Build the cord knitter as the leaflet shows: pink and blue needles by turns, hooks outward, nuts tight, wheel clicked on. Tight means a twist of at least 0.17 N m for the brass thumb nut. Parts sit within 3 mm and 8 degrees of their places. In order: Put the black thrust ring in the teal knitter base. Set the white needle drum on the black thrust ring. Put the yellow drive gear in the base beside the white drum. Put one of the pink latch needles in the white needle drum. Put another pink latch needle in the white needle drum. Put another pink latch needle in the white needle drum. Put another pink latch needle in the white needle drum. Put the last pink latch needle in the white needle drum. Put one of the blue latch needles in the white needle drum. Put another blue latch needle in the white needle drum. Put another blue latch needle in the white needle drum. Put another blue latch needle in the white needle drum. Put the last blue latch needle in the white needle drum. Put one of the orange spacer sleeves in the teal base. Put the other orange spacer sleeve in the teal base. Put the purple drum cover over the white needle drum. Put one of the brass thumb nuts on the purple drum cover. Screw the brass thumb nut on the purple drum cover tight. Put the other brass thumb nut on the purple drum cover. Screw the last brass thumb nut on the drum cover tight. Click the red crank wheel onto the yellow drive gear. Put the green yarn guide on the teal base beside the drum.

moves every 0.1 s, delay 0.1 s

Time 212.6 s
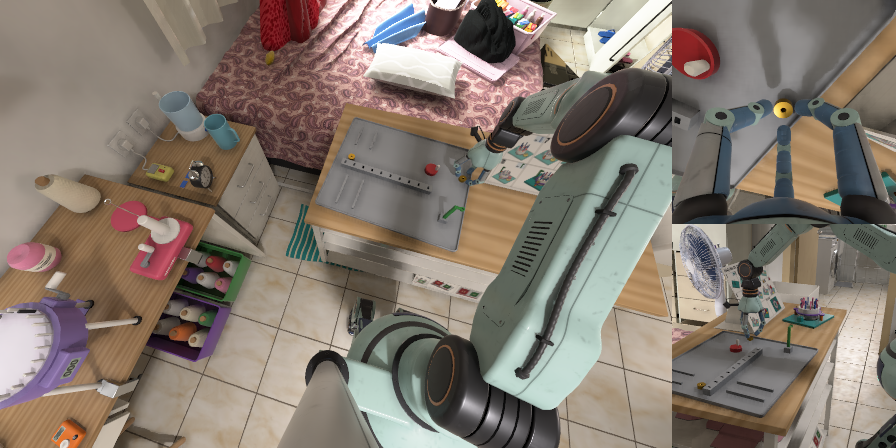C569 R608667361500600500596500472031t500476647i520511647m480512647e579551299

R500504500
R500500500
Rt500505500i496498500m504497500
hold
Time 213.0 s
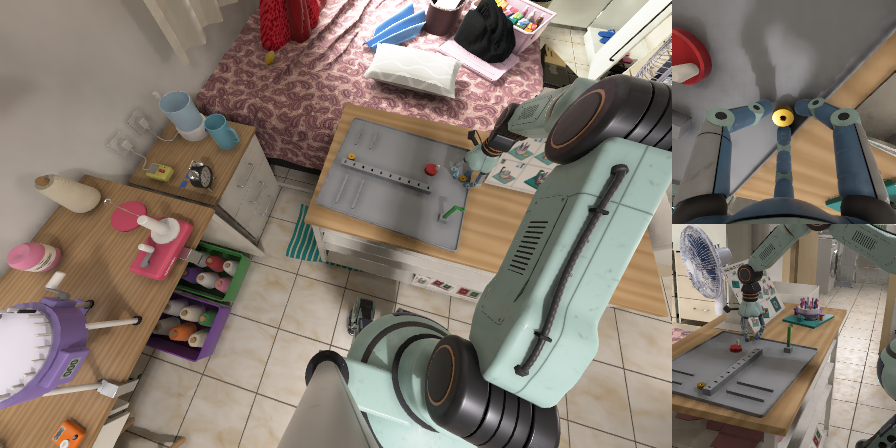C569 R608670361500600500596500472031t500476647i520511647m480512647e579553300

Rt500505500i496498500m505497500
Rt500505500i496497500m505498500
Rt500501500i496497500m501500500
R500498500t500503499i497498499m504498498
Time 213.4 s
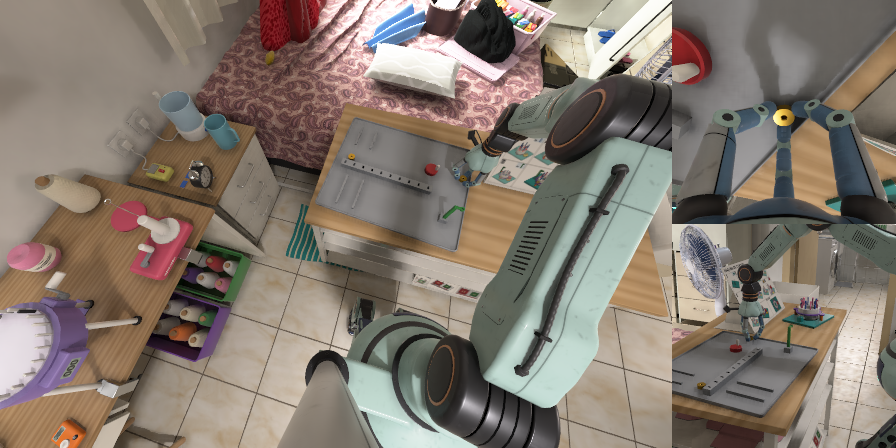C569 R608670361500600500596500472022t500481647i516509647m484510648e579553300

R500495500t500506497i493496496m508495496
R500488500t500505498i495498497m506496497
R500482500
R500481500t500504498
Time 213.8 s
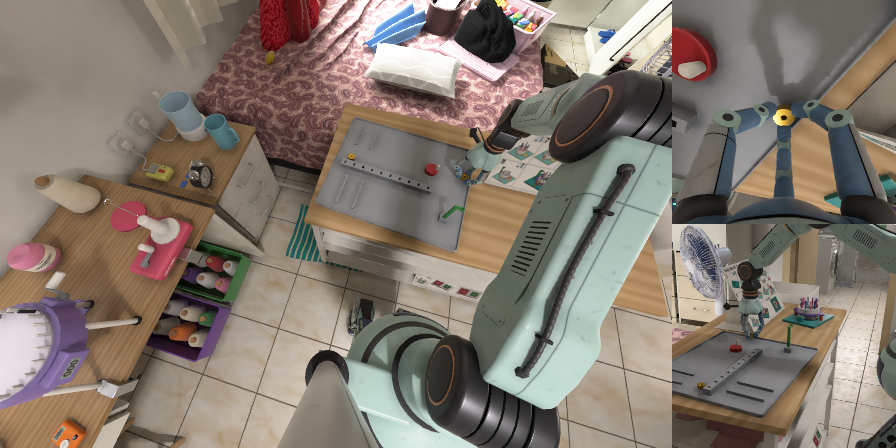C569 R608667361500600500596500472021t500482647i516509647m484509647e579551299

R500484500
R500491500
hold
hold
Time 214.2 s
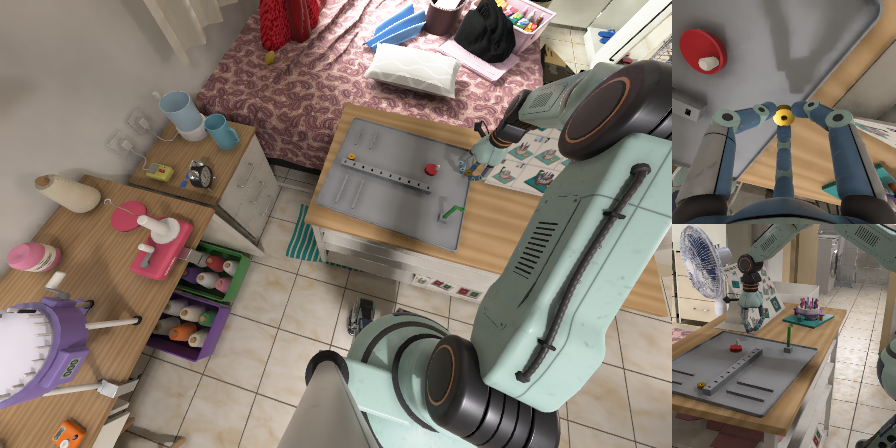C569 R608661361500600500596500472021t500482647i516509647m484509647e578547297

hold
R500492500
R501482500
R502467499
R505457497500499500500
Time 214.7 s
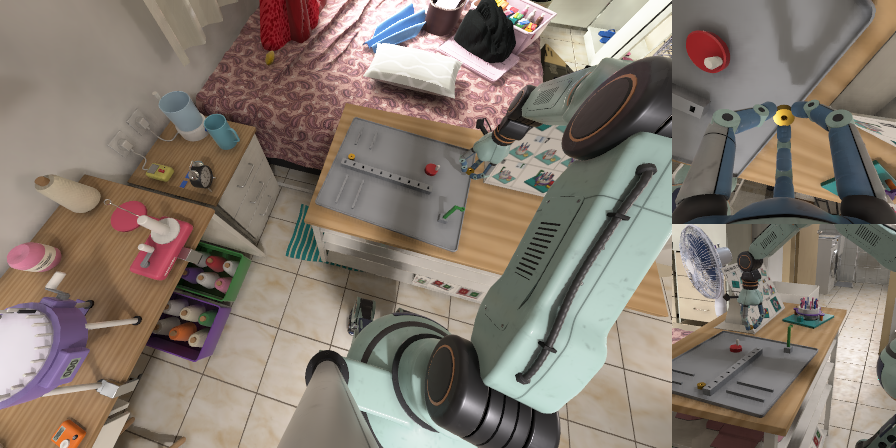C569 R608658361500600500596500472021t500482647i516509647m484509647e578545296

R517462490499498500500
R532475483499497501500
R547488476500496501500i494497497m506495497
R557496470500495500500
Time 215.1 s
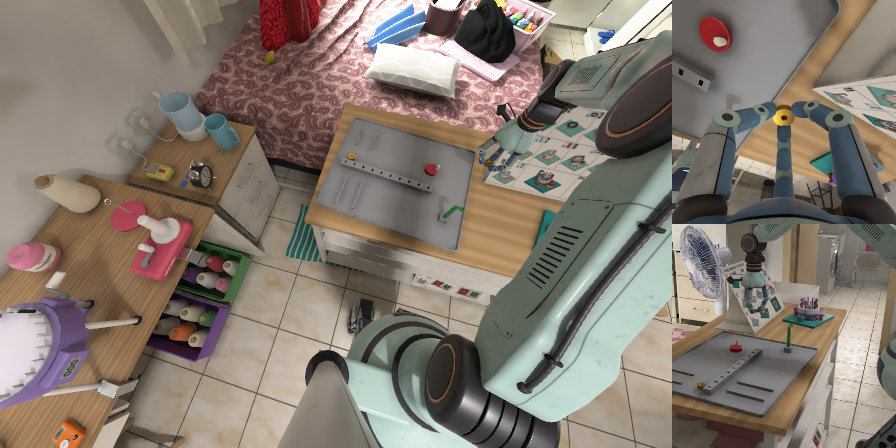C569 R615643357500600500597500475021t500482647i516509647m484509647e580538290

R560499467500494499500
R560500467500494499500t500505498m506496497
R559501468500494500500t500504498i496498498m505497497
R560501468500494500500
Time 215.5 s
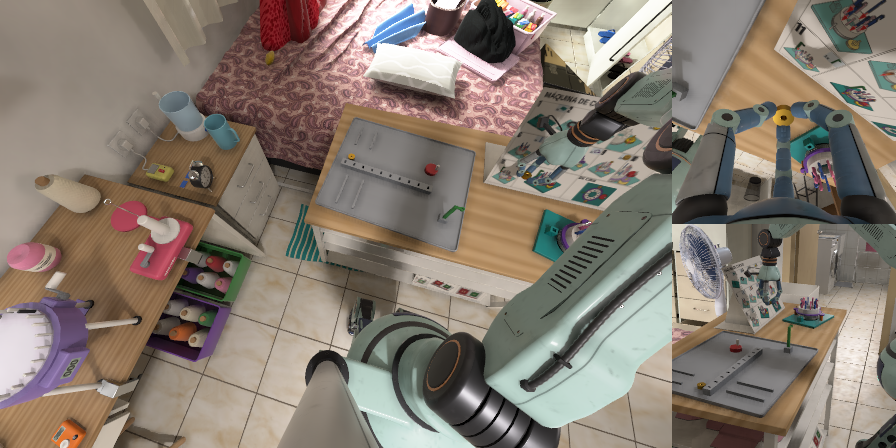C569 R640641344500600500599500483021t500482647i515509646m484509647e591539284

R559500468500494499500
R560500468500495499500
R560500468500495499500
R558501469500494499500t500505499i495497498m506496498
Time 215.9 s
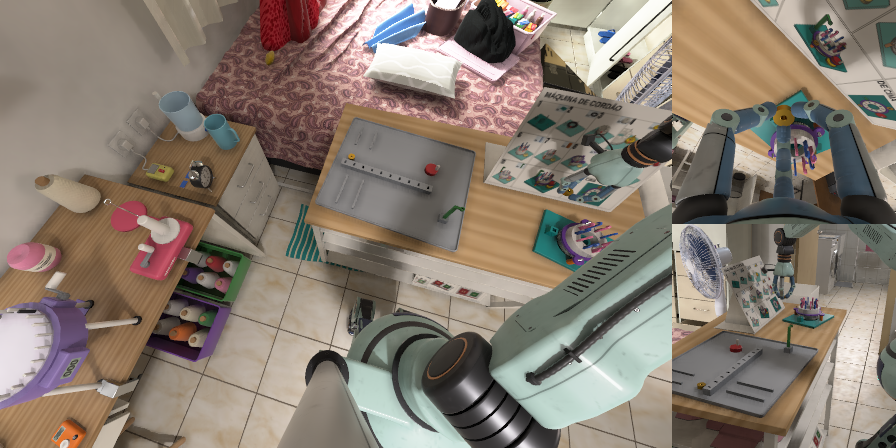C569 R666641330500600500600500492021t500482646i516509646m484509646e605546279

R553504472501495499500t500505498i494497497
R545510476501496499500t500506498m507495497
R530522484500497499500t500505498m506496497
R514531493m507495497
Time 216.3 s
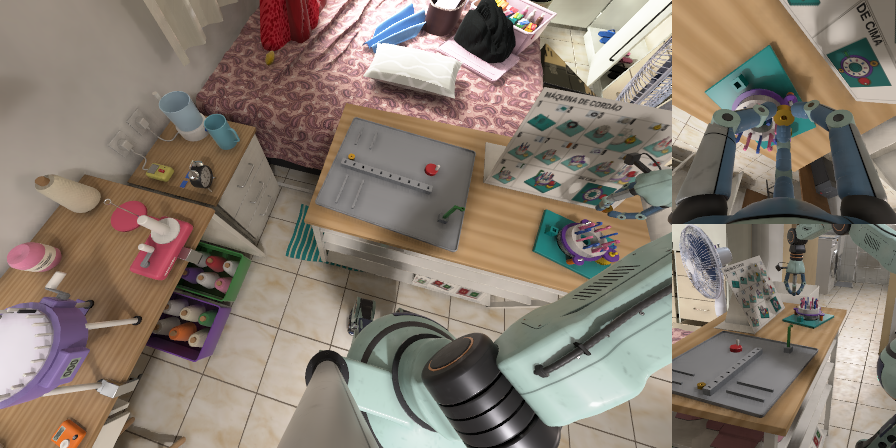C569 R689643318500600501600500499020t500482647i515509646m484509647e618560273

R505529498i494496497m507495496
R501521499t500504498i496497498m505497497
R499511500
Rm505497498
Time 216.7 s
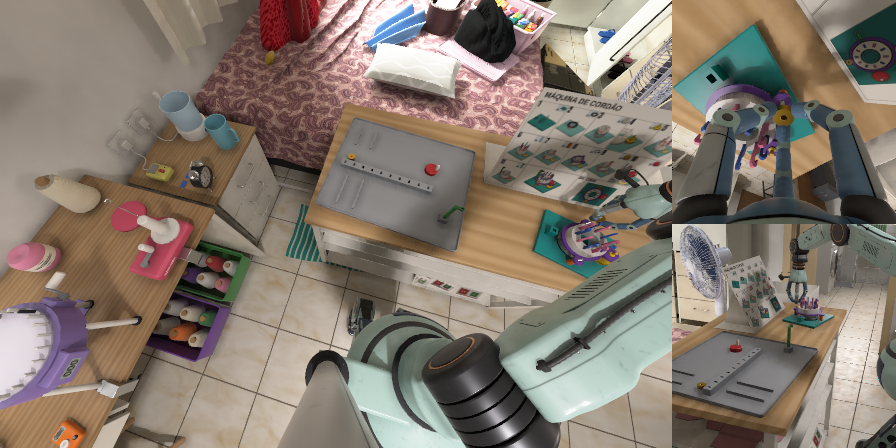C569 R693655316500600501600500500020t500482647i516509646m484508646e621568273

hold
R500500500
hold
R500502499
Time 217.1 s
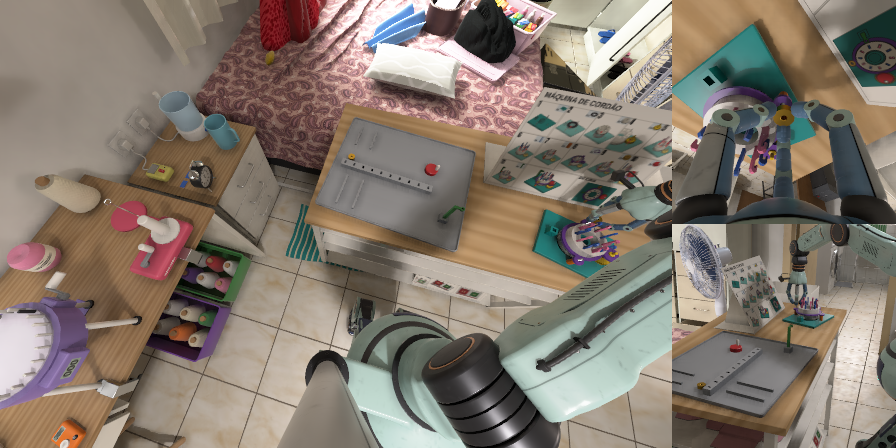C569 R693656316501600501600499500021t500482646i516509646m484509647e621568273

R500505499499500501500
R500507499
R500507500
R500504500
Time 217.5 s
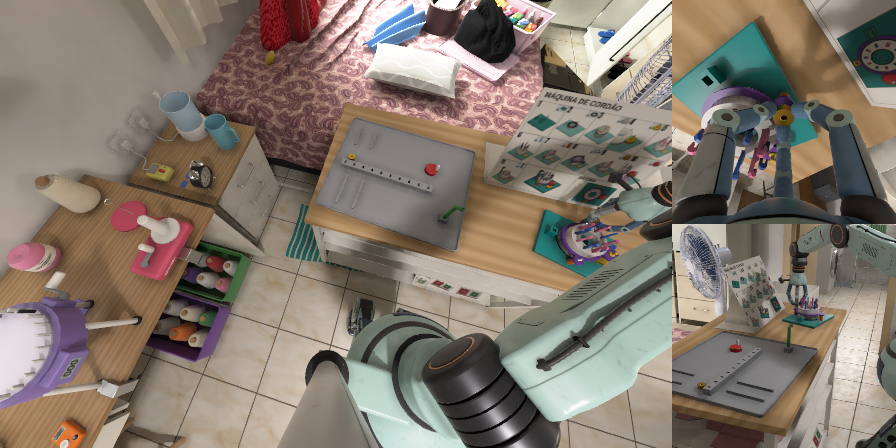C569 R693658316500600500600500500021t500482646i516509646m484509647e622570273

hold
hold
hold
R500501500
R500503500t500503499i496498499m504497499
